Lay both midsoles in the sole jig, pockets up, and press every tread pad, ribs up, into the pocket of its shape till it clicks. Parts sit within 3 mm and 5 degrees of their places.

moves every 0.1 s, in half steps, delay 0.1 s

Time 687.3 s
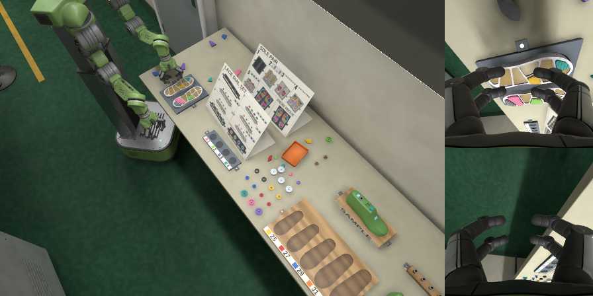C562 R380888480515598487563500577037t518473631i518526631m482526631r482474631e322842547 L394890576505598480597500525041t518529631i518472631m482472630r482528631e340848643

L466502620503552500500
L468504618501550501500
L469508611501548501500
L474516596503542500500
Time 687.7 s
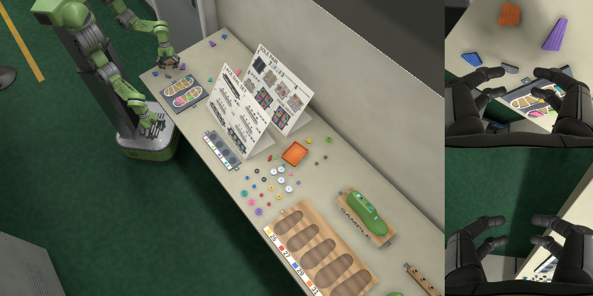C562 R380888480515598487563500577037t518473631i518526631m482526631r482474631e322842547 L387890601497598479599500488041t518529631i518472631m482472630r482529631e326845655

L479524573503532500500e455498511
L488528545501520499500
L494526523500510500500
L497520508
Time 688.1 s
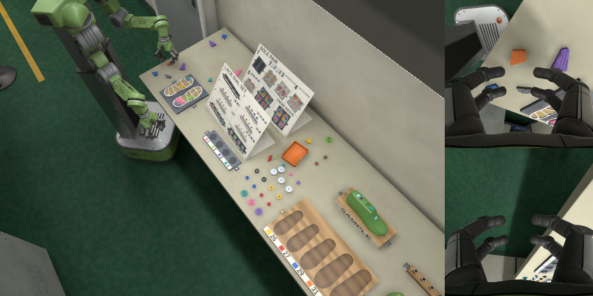C562 R380888480515598487563500577037t518473631i518526631m482526631r482474631e322842547 L385895612495598480596499472041t518529631i518472631m482472630r482529631e319845656

L499514504
L499508501
hold
hold
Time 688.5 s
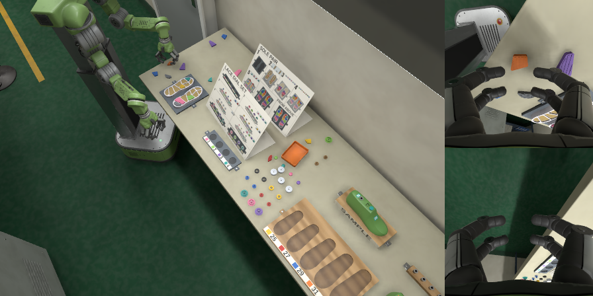C562 R380888480515598487563500577037t518473631i518526631m482526631r482474631e323842547 L384897612494598480596500471041t518529631i518472631m482472630r482529631e318845656

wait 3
L500500500
hold
L500500500
hold
hold
Re499488501 L500512503501498499500t500497499i500503500m500503500r500497500
L500524503t500495499i500505500m500505500r500495500
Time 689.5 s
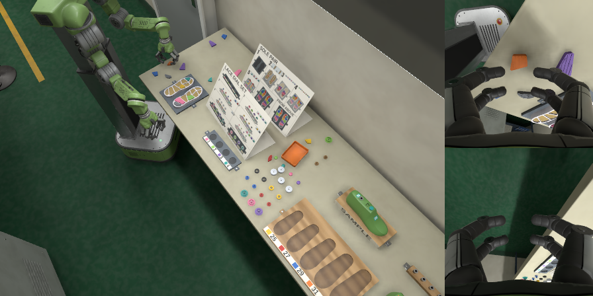C562 R380888480515598487563500577037t518473631i518526631m482526631r482474631e323842547 L384897612494598480596500471041t518529631i518472631m482472630r482529631e319846656

L500528503i500505500r500495500
L500524503500498500500t500497500i500505500m500505500r500495500
L500516503i500505500m500505500r500495500
L499508501t500498500i500505500m500505500r500495500
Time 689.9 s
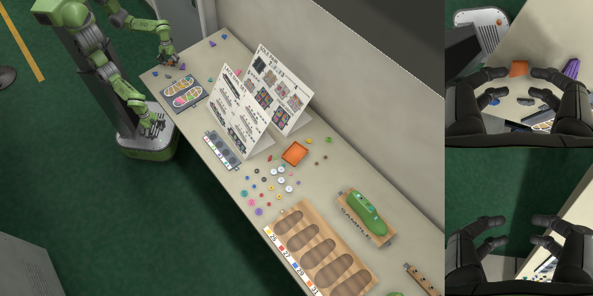C562 R380888480515598487563500577037t518473631i518526631m482526631r482474631e322841547 L385903612495598481596500473031t518524630i518477631m482477630r482523630e318846657

Lt500497500i500505500m500505500r500495500
L499500501t500496500i500505500m500505500r500495500
Lt500496500i500505500m500505500r500495500
Lt500501500i500500499m500505500r500495500
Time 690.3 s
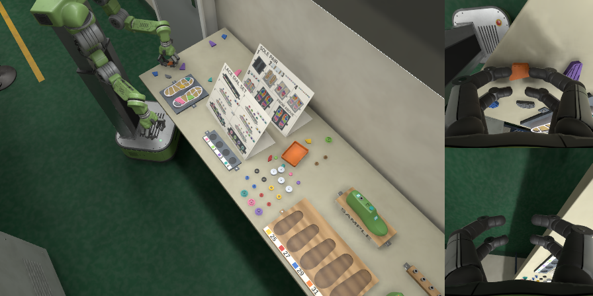C562 R380888480515598487563500577037t518473631i518526631m482526631r482474631e322841547 L385904612495598481596500473024t518521631i518482631m482483630r482517630e318847657

Li500500499m500505500r500495500
Lm500505500r500495500
Lm500505500r500495500
Lm500505500r500495500
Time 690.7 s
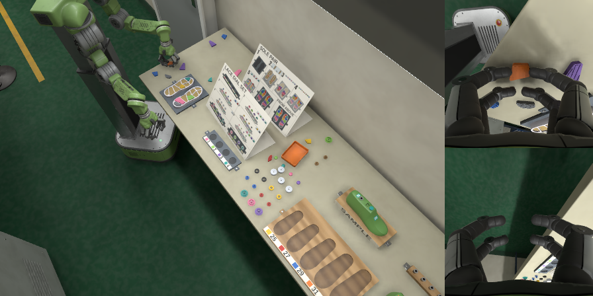C562 R380888480515598487563500577037t518473631i518526631m482526631r482474631e322841547 L385904613495598481596500473024t518522631i518482631m482489630r482511631e318847657

Lm500505500r500495500
Lt500496500i500501500m500501500r500499500
Lt500494499i500505498m500503498r500497498
Lt500494499
Li500506498r500497498
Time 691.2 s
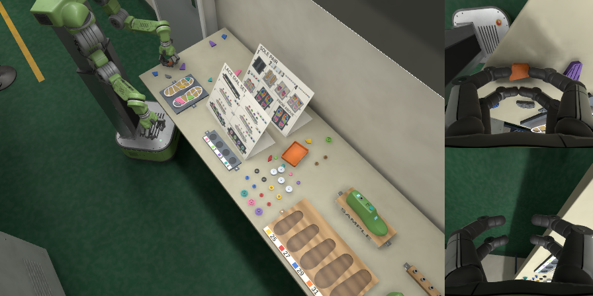C562 R380888480515598487563500577037t518473631i518526631m482526631r482474631e322841547 L385904613495598481596500473023t518520631i518481631m482493630r482507630e318847657

hold
L499500501
L499492501
L500482500
L504464493500498500500
L511452483500494500500
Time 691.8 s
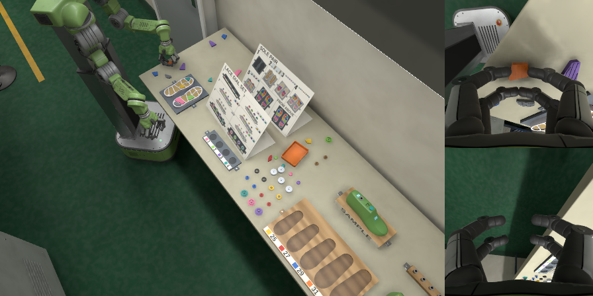C562 R380888480515598487563500577037t518473631i518526631m482526631r482474631e322841547 L385902613495598481596500473023t518520632i518481631m482494630r482507630e318846657

L526450461500484500500
L540454438500474500500
L555468419499468501500
L565484406499462501500
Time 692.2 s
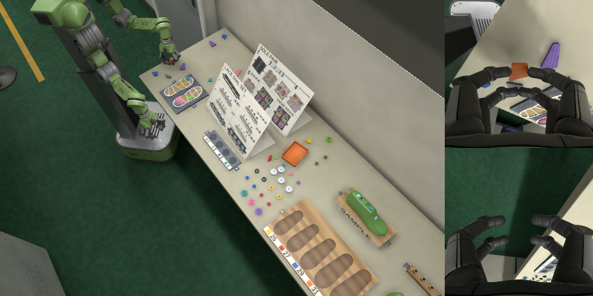C562 R380888480515598487563500577037t518473631i518526631m482526631r482474631e322841547 L390892604497598481599500484023t518520632i518481632m482494630r482507630e327846654

L567494400500458500500
L569498399500458500500
L569498399499458499500
L569498399499458499500
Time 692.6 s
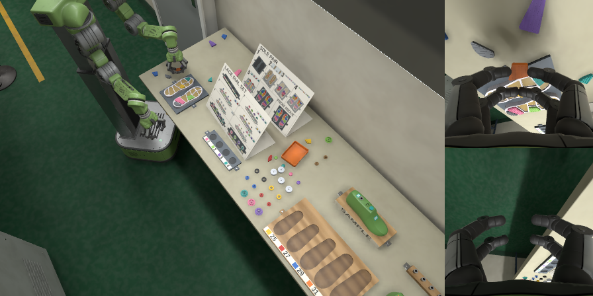C562 R380888480515598487563500577037t518473631i518526631m482526631r482474631e322841547 L405890583502598482599501514023t518520632i518481632m482494630r482507630e345848641

L567500403497458497500
L562502412497460497500
L550508426499468499500
L539514442499476499500
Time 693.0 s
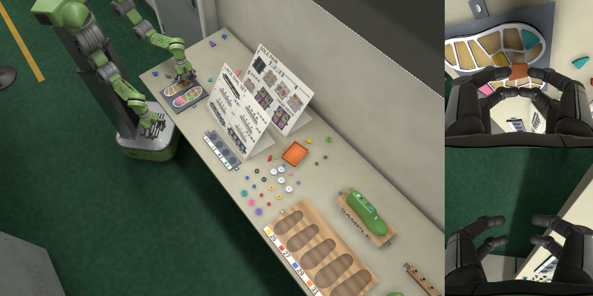C562 R380889480515598487563500577037t518473631i518526631m482526631r482474631e322841547 L419890562508598483590500543023t518520632i518481632m482494630r482507630e360845625

L523520469497484497500
R497498503 L510520490
L503516500499498499500
L500510503
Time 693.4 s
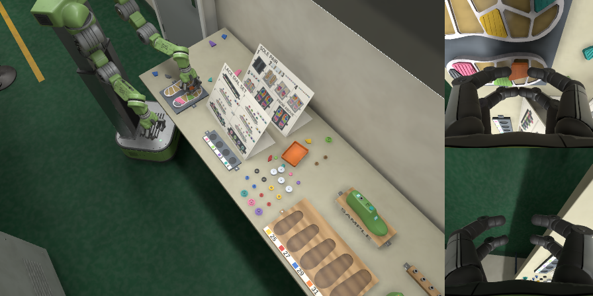C562 R380889480515598487563500577037t518473631i518526631m482526631r482474631e322841547 L425894553510598484584500554023t518520632i518481632m482494630r482507630e365844618

hold
hold
hold
L501500501
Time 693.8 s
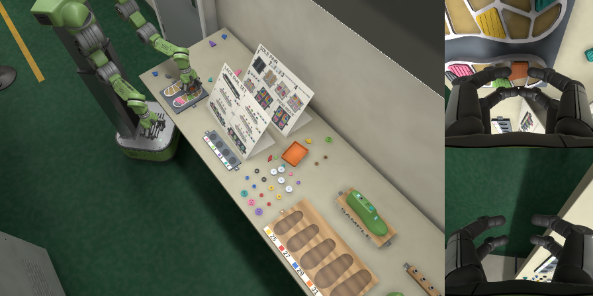C562 R380889480515598487563500577037t518473631i518526631m482526631r482474631e322841547 L426896553511598484584500554023t518520632i518481632m482494630r482507630e365844618

L503500500500502500500
L503504500
L500508503
L499508504
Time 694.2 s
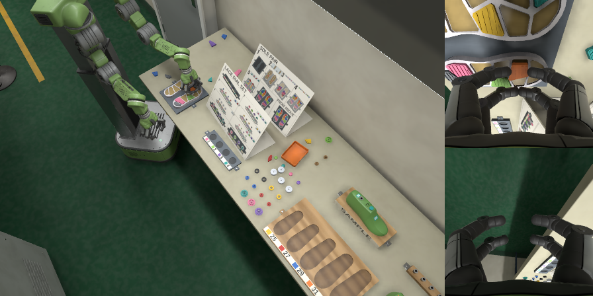C562 R380889480515598487563500577037t518473631i518526631m482526631r482474631e322841547 L426896553510598484584500554023t518520632i518481632m482494630r482507630e366844618

L499506501
hold
hold
hold
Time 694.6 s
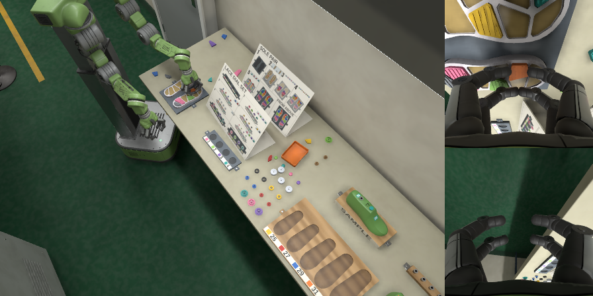C562 R380889480515598487563500577037t518473631i518526631m482526631r482474631e322841547 L426898553510598484584500554022t518519632i518481631m482494630r482507630e366844618

Lt500497498i500506497
Lt500498499i500504498m500502499r500498499
Lt500499500i500501500m500501500r500499500
Lt500501500i500499500m500499500r500501500
Li500498500
Lt500503500i500497500m500498500r500502500
Lt500505499i500494499m500488500r500512500
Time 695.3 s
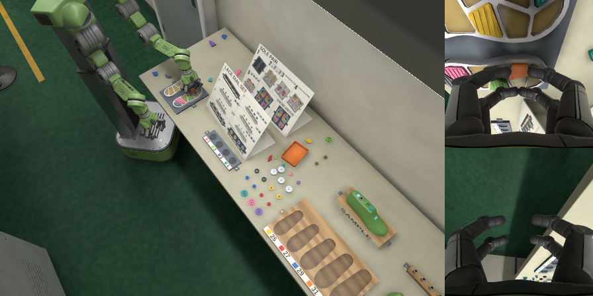C562 R380889480515598487563500577037t518473631i518526631m482526631r482474631e322841547 L426898553510598484584500554024t518520632i518481631m482493630r482508630e366844618

Lt500506499i500492499m500484500r500516500
Lt500502499i500495499
Li500499500
Li500502500
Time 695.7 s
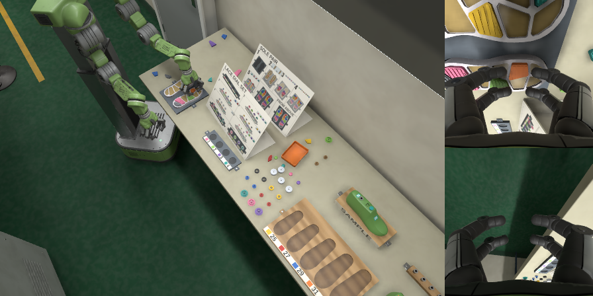C562 R380889480515598487563500577037t518473631i518526631m482526631r482474631e322841547 L426898553510598484584500554036t518526631i518473631m482479630r482521630e366844618

Lt500499500
Li500502500
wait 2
L499496504
L499490504
